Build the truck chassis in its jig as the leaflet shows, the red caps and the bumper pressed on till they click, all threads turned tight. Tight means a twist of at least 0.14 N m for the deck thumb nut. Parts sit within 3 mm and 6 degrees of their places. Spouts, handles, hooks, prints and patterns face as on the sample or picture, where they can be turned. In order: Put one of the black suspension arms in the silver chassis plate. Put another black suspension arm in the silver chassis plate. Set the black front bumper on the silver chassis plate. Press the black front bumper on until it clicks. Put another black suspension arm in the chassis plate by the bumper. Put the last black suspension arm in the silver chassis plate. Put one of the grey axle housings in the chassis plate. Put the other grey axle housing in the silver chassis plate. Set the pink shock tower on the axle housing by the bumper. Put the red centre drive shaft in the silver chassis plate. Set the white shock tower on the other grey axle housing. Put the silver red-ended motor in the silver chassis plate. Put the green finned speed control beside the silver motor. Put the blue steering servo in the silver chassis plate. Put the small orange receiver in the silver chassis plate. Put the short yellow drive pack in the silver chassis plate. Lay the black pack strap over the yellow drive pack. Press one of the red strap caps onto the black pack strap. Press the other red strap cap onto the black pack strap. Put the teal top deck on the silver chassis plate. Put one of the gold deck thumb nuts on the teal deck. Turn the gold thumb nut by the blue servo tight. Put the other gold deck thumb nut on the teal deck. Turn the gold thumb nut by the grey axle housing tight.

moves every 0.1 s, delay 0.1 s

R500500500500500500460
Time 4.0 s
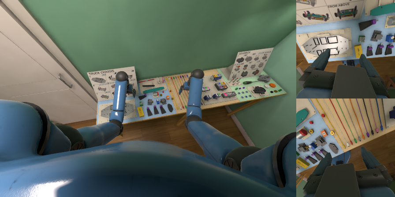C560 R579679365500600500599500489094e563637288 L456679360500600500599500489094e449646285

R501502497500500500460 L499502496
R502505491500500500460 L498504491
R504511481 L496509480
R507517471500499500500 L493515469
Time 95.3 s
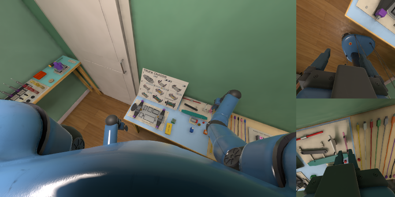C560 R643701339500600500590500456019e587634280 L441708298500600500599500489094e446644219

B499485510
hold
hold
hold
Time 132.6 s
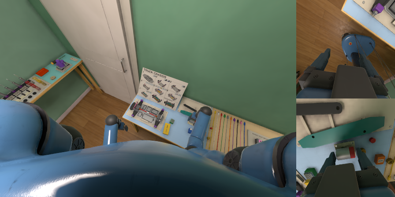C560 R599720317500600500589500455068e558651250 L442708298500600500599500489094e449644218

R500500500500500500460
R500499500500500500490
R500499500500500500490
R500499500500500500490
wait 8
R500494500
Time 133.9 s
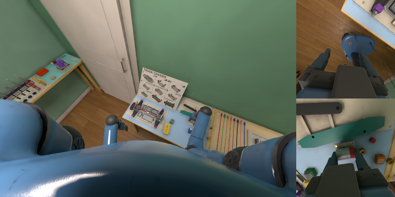C560 R599720317500600500589500455053e558651249 L442708298500600500599500489094e449644218

R500488500
R496479503
R492472509
R485473517
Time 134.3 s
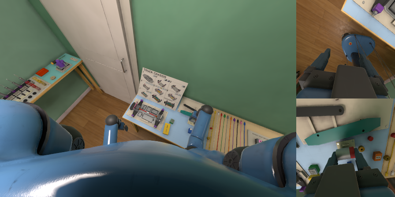C560 R598713318500600500589500455053e558651249 L442708298500600500599500489094e448644218

R476479524
R467487531501500501500
R459495534
R453499534
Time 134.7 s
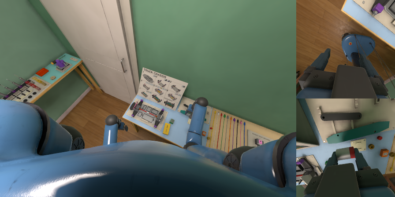C560 R586706330500600500589500455053e558650254 L442708298500600500599500489094e448644218

R450500530
R447499525
R444499521501500502500
R442499515
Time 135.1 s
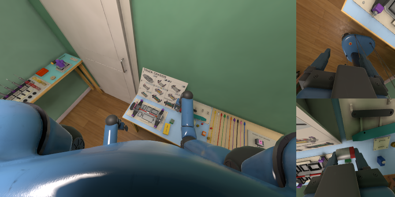C560 R563706342500600500589500455053e556649262 L442708297500600500599500489094e448644218

R441499510
R441500503
R441500498
R444501494
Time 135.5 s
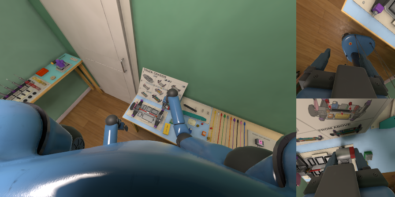C560 R537706346499600501589501455053e550648266 L442708297500600500599500489094e449644218

R450504491500500501500
R461513491
R472519493
R484516495
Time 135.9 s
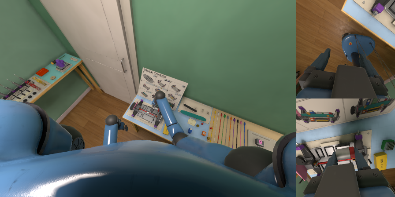C560 R517710343498600501589502455053e545647267 L442708298500600500599500489094e449644218

R494510498501500501500
R498505499
R500502499
hold
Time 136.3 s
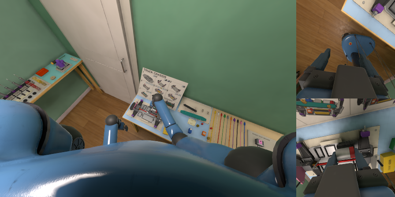C560 R513714342497600502589503455053e543647266 L442708298500600500599500489094e449644218

R500500500
hold
hold
hold
R500502500
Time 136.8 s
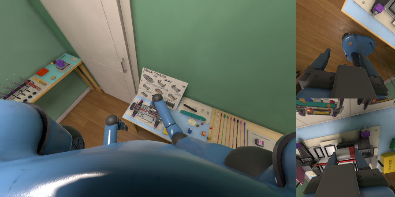C560 R514715342497600502589503455053e543647266 L442708298500600500599500489094e449644218

R500504500
R501503500
R502501499
R503501498
